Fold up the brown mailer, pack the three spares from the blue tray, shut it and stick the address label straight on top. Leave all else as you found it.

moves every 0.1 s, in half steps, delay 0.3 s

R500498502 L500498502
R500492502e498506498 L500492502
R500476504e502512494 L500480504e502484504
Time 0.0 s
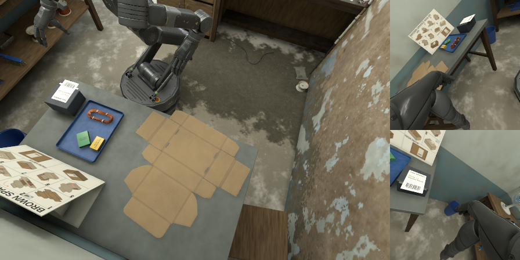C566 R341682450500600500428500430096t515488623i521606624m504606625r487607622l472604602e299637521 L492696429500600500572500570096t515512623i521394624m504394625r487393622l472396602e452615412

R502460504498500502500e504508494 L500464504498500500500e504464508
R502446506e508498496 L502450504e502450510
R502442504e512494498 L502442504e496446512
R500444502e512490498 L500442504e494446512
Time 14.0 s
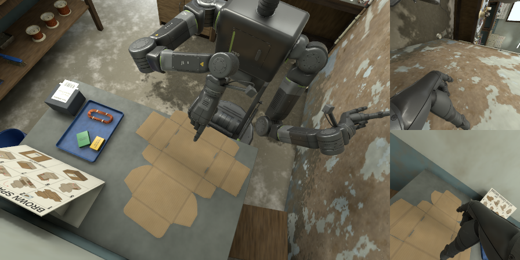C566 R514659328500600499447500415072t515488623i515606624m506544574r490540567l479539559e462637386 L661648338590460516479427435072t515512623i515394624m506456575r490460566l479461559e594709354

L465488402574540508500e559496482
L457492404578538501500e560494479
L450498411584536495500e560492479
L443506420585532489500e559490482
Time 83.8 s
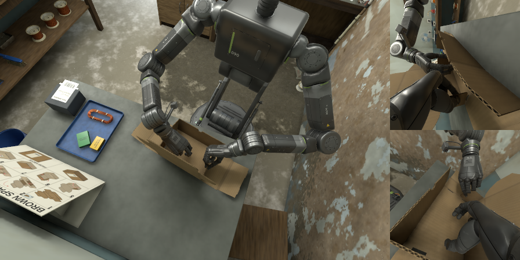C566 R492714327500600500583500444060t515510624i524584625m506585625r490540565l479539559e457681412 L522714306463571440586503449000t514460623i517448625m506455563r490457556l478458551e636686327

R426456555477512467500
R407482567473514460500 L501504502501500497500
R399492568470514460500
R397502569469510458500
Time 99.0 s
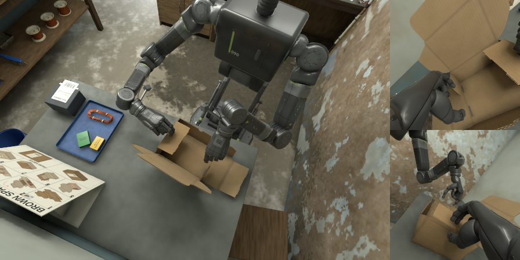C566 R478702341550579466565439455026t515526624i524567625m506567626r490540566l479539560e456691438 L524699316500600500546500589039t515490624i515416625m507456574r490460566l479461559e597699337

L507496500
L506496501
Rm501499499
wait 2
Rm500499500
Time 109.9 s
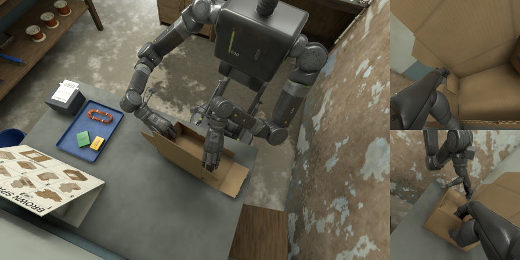C566 R480711341530593481578464449013t515534623i523562625m506562624r490544557l478541552e454688434 L521709320497599488519512597096t515534609i521373609m504373611r488372608l471379589e595703343

hold
Ri498488495
hold
hold
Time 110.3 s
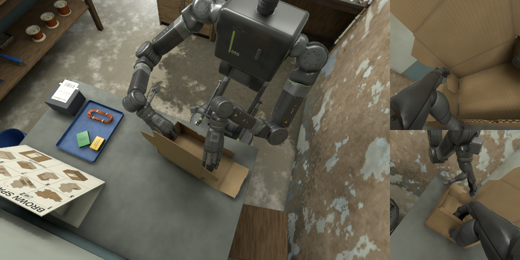C566 R480712341519597486582476447010t516535622i523560624m506561623r490544555l478541551e452685432 L521709320497599489520512597096t515534609i521373609m504373611r488372608l471379589e595703343

R503524498t502522491i499491497m499492497l500500499
R505528497t502518493i499492498m500494498
R507528496t501516494i499494498m500495498
R505528497506500499500t501514495i499495498m500496498
Rt501513496
R506528499t500512496i499496499m499497499
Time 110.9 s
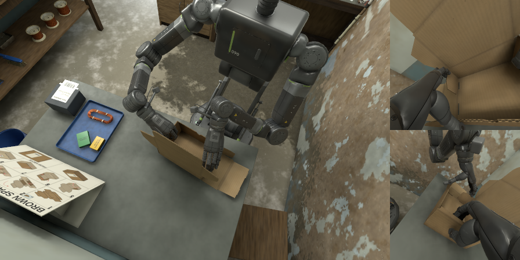C566 R480712341519597485582476448011t516535623i524560624m506561623r490544555l477541550e452685432 L521709320497599489520512597096t515534609i521373609m504373611r488372608l471379589e595703343

Lm499503502
Rt500511496i499497499m500498499
Rt500511497
hold
Rt500511497 Lm500504502
R506534499508500497500t500509498i500498500m500499500
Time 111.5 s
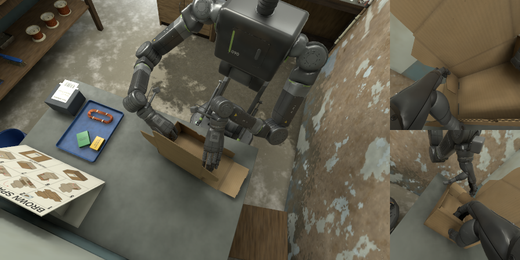C566 R480712341518597486582477448012t516534623i523560624m506561623r490544554l477541550e452685432 L521709320497599489520512597096t515534609i521373609m504372611r488372608l471379589e596703343

R506542499511500498500t500507498i500499500
R504546500512500497500t500506498m500500501
R504546500t500506499r500500502
Ri500501500m500501500
Rt500506499
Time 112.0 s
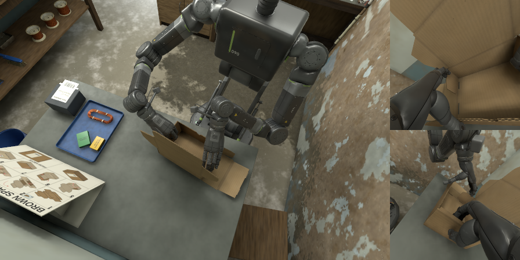C566 R480712340518597486582477447013t516533623i523560624m506561623r490543554l477541550e452685431 L521709320497599489520512597096t515534609i521373609m504373611r488372608l471379589e596703343

hold
hold
hold
Rt500507498 Lm500504501
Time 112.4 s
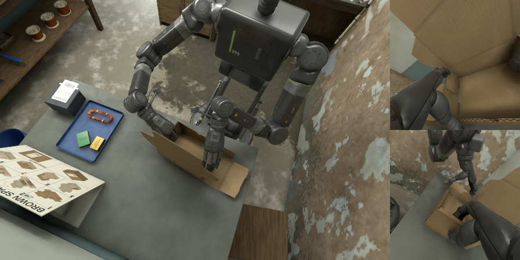C566 R481712340518597486582477447016t516531624i523562624m506562624r490543554l477541550e452685431 L522709320497599489520512597096t515534609i521373609m504373611r488372608l471379589e596703343

hold
Lt501499500
R501536502t501514496i500496499m500497499r500499503l501500502
R499526503507500493500t502525491i499491497m499492497 Lt501499501
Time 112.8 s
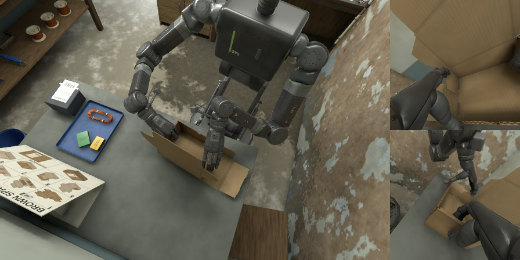C566 R481713340518597486582478447017t515530624i523561624m506562624r490543554l477541550e452685431 L521709320497599489520512597096t515534609i521373609m504373611r488372608l471379589e596703343

R499524503t503532486i498488495m499489495l501500501
Ri498489496 Lm501503502
R501500497500500500500t504532486i498488496m500489495r500500501 L501500497500500500500
Rt504531486l500500499 Lm501502503
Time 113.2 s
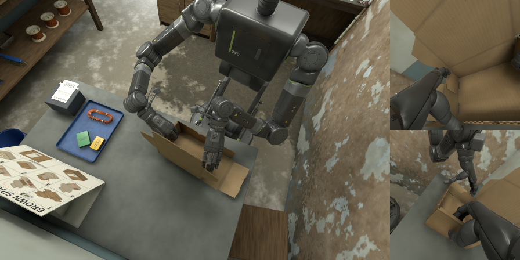C566 R480713340519597486582477448012t515532623i523559624m506560623r490543555l478541552e452685431 L521709320497599489520511597096t515534609i521373609m504373610r488372608l471379588e596703343

Rt504532486i498486495m500488495
Rt503532485m499489495
Ri499487495
Ri499489496m499491496 Lm499503501
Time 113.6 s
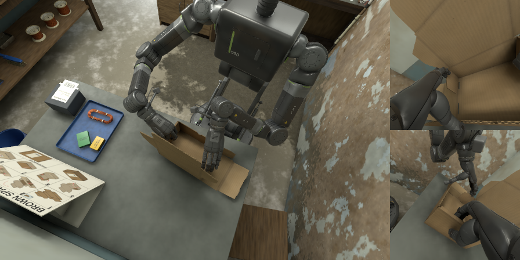C566 R480712340518597485582477448007t516535623i522557624m506557623r490544556l478541551e452685432 L521709320497599488520512597096t515533609i521373609m505373611r488372608l471379588e596703343

Rt504533485i499489496m499491496
hold
R502510499504502495500 Lm499503501
R503518501506502494500t503532485
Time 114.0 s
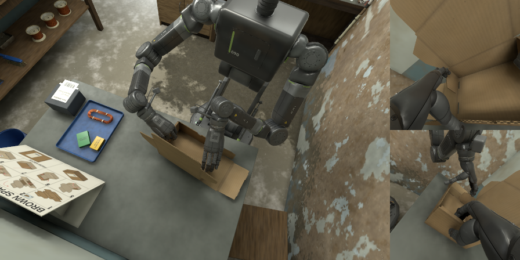C566 R480712340518597485582477448004t516535623i523555623m506555622r490544556l478541551e452685432 L521709320497599488520512597096t515533609i521373609m505372612r488372608l471379588e596703343

R503524501506502494500t501516494i498495498m500496498
R503526501t501500500i500501500m501500500r500500501
R504528500t500499500m500501500r500500501
Rt500499500i501502500m500502500r500499500 Lm500502500
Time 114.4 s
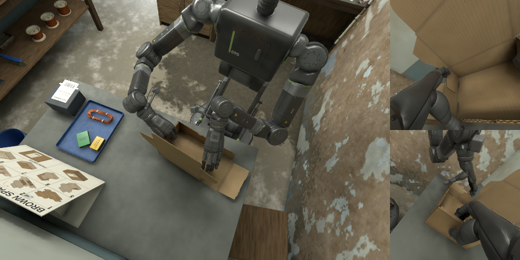C566 R480712340519597486582476448004t515535624i524554624m505555623r490544556l478541551e452685432 L521709320497599488520512597096t515533609i521373609m504373611r488372608l471379588e596703343

Rt500500499i500503500m500503500r500499500
Ri500502500m500502500
R499520503t501499499i500503500m500503500r500500501
R499508503508500497500t500499500i500504501m500503501r500499503l500499502
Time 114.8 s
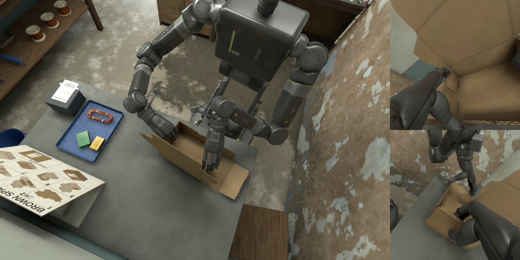C566 R481713340520597485581475448010t515531624i524556624m505557623r490544556l478541551e453686432 L521709320497599488520512597096t515533609i521373609m504373611r488372608l471379588e596703343

R499500503507500496500i500500502m501500503r500496510l501498509
R499494503504500495500i500499501m501500502r500496510
R498494501502500496500i500496501m501497501l501499506 Lm501500501
Ri500495500m500495500
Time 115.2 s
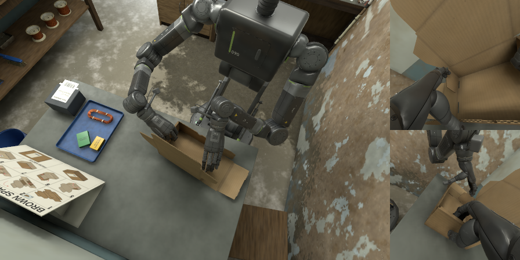C566 R481712340520597486581475447015t516530624i524560624m505560624r490543557l478541552e453686432 L521709320497599488520512597096t515533609i521373609m503374611r488372608l470379588e596703343

R501498502496500490500i500495500m500495500
R499498503487500480500i500493500m500495500 Lm501500501
R495500503486500478500t500504500i499497499m500498499 Lm501500501
Rt501515496i498492496m499494496r500501498l500501498
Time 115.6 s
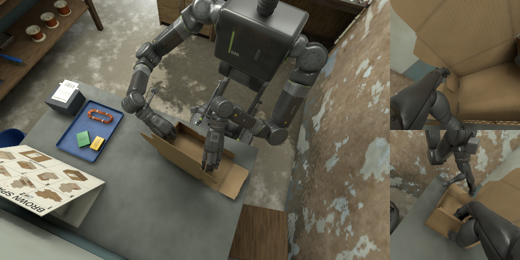C566 R480712340523596487581473447012t515529624i524556626m506557626r490540566l479539559e452686431 L521709320497599488520512597096t515533609i521373609m504374611r488372608l470379588e596703343

R501502502502500503500t503529489i496485492m499490493r500500497l501500497
R504508500512500519500t504536484i496483490m499488492r500500497l501500497
R506512499514500522500t504532485i496487493m499487492r500500497l501501497
R506518499512500519500t504532486i494486494m499486493r500500497l501501498
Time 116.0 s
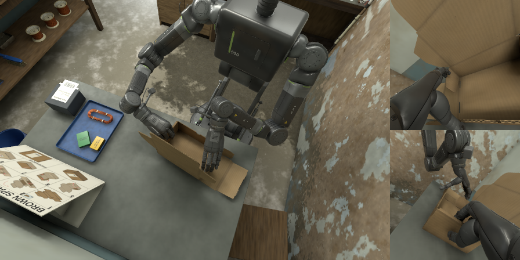C566 R480712341533592481577462449007t515530624i524552626m506552624r490541565l478539558e454688434 L521709320497599488520512597096t515533609i521373609m504372611r488372608l470379588e596703343

R504520500509500511500r500501497l500501498
Rl500500498 Lm499502501
R504520502
Ri494486493r500501497l500501498
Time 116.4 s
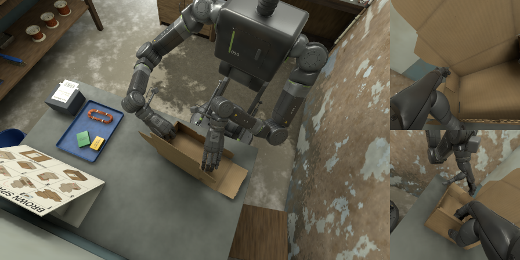C566 R480712340521597487581475446004t516533623i525552625m508552623r490541560l479540555e453686432 L521709320497599488520512597096t515533609i521373609m505372611r488372608l470379588e596703343

hold
Rt503530487m497489494l500501498
R506522499t503526490i502488495m498491495r500500498
R508526497t502522492i503490496m498492496
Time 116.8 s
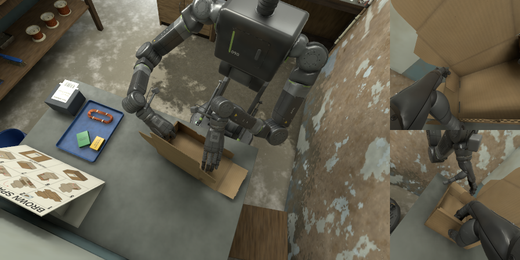C566 R480712341520597488581477446004t516533623i520551625m508552623r490543558l478541552e452685431 L521709320497599488520512597096t515533609i521373609m504372611r488372608l470379588e596703343

Rt502520493i502491496m499493497 Lm499503500
Rt502519494i499492496m499494497
Rt501518495i499493497 Lm500502500
Rt501517495m500495498
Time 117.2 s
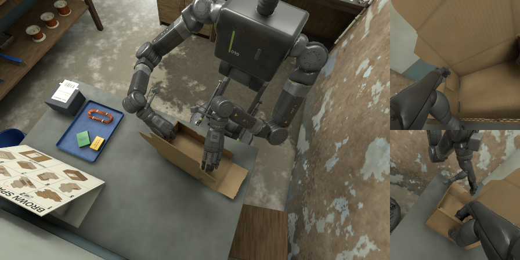C566 R480712340519597488581477447004t515532623i522551625m506552623r490543556l478542551e452685431 L521709320497599488520512597096t515533609i521373609m504372611r488372608l470379588e596703343

Rt501517495
Rt501517495i499494498
Rt501516496 Lm500500501
R504524500t500508498i500497499m500498499
R503522501t500501500i500500499m500499500
R501522502t500499500i500501500m500501500
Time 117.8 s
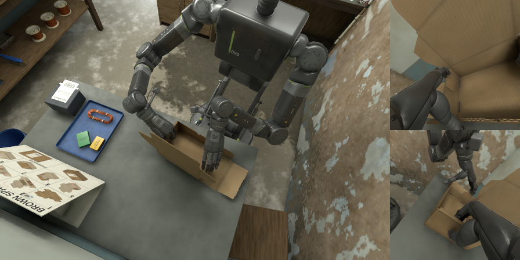C566 R480713340519597487581477447005t515531624i523551625m506552624r490543556l478542551e452685431 L521709320497599488520512597096t515533609i521373609m504374611r488372608l470379588e596703343

R501524502t500501500r500500501
R501514502506500499500t500501499m500501500r500500501 L502482499e490500504
R501496502507500500500t500500499i500502500m500502500 L503454501i500499499r500501501l500501501e459520551
R501470502509500504500t500494499i500511500m500511500r500499502l500499501 L510444501499512503500t500494505i500504504m500506505r500507505l501506506e463532570
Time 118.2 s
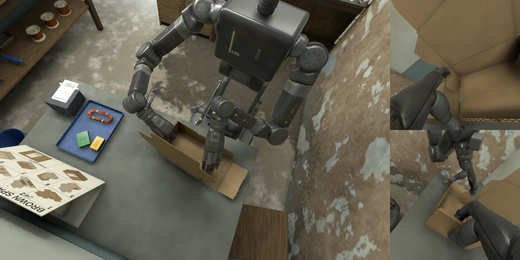C566 R480713340519597487581477447008t515528624i523552625m506552624r490543555l478542551e453685431 L522709320497599488520512597096t515533609i521373609m504373611r488372608l470379588e596703343

R503438501509500511500t500490500i500514500m500515501r500498507l501498505 L519454500497528507500t500490508i500510509m500511509r500512509l501511510e505524542
R504420500509500515500t500493501i501514501r500499504l501498505 L524466497493540511500t500489508i500511509m500512509r500512509l501512510e548510498
R506420499512500516500t500499501m500507502r500498506l501498504 L526472496492546514500t500492505i500513509m500512508r500512508e574502475
R516440488511500514500t500503500r500500503l500500504 L526476496493548516500t500495502i500513507m500506503r500506503l500505503e583500474
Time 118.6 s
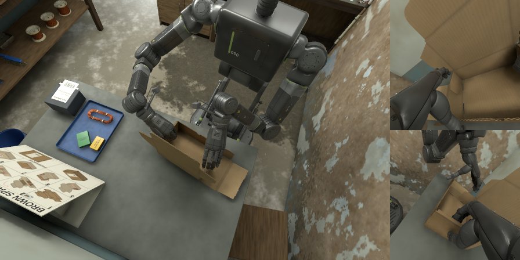C566 R480709340517598491582481446018t515526623i523558625m506559624r490543556l478541551e452684430 L522701320496599489525512596096t515530612i521375611m504377614r488376611l471384593e590707351

R531462474506500510500t500504500r500500502 L525478499493550516500t500497502i500507504m500506503r500506503
R546480464505498508500m500501500r500500502l500500503 L524480501492550514500t500495502i500505502m500505502r500504502
R551488461505500508500 L525482503492550514500t500495503i500501501m501500500
R544500468504500507500r500500502 L524486509493550516500t500493502i499507503m500504502
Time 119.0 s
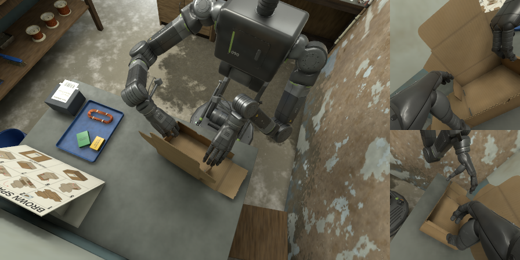C566 R481695339506600498583494445031t515523624i524569626m506569626r490541563l479539558e449676423 L526695319482598487553521582096t515519619i521391623m504389623r488389619l472395602e603708348

R531518481r500499501 L524492511495550515500t500499501i500501501m500501501
R514522492r500499501 L521494515493550516500t500495501i500503501m500502500
L518496517493550516500t500500501i500498499m500499500l501502501
R501502502 L517498520495548515500
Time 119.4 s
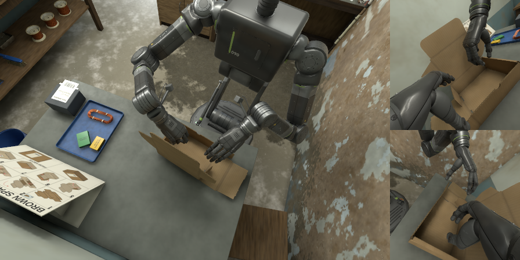C566 R490694332501600502584500445030t515524624i524569626m506569626r490541565l478539560e452674412 L531692320468594491576531557096t515513622i521396625m504393625r488393621l472396602e621706346

L518500522495548515500
L519502523492550514500m500501500e553476498
L516504523492550514500m500501500
L515504524495550515500
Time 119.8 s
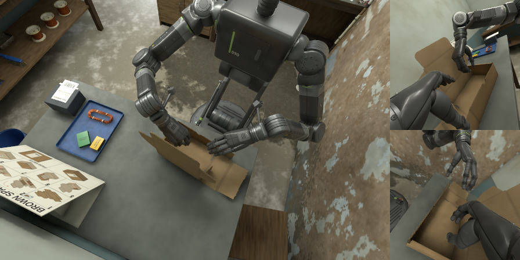C566 R491697331501600501584500445030t515524624i524569626m506569626r490540566l479539560e453675411 L534691324457590500587541526096t515512623i521398625m504393625r488393621l473397603e637701345

L516502523495550515500
L518502524495550515500
L515500524492550514500
L510500520495538510500
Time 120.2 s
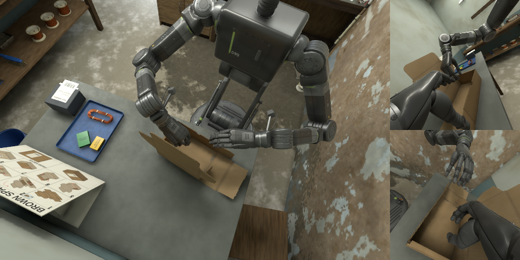C566 R491697331501600501584500445030t515524624i524569626m506569626r490540566l479539560e453675411 L537692329450586513586551492096t515513623i521398625m504394625r488393621l473397603e646697344

L505498511497518507500
hold
hold
hold
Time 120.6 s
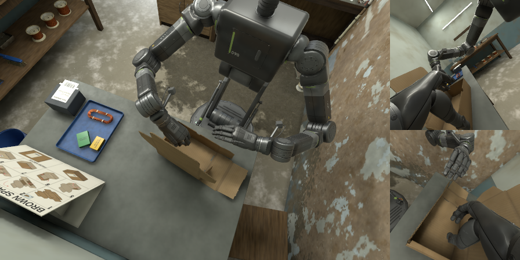C566 R491697331501600501584500445030t515524624i524569626m506569626r490540566l479539560e453675411 L540692333448582524575557466096t515513623i521398625m504394625r488393621l473397603e645696342

hold
R499498503
R498498504 L498500504
hold
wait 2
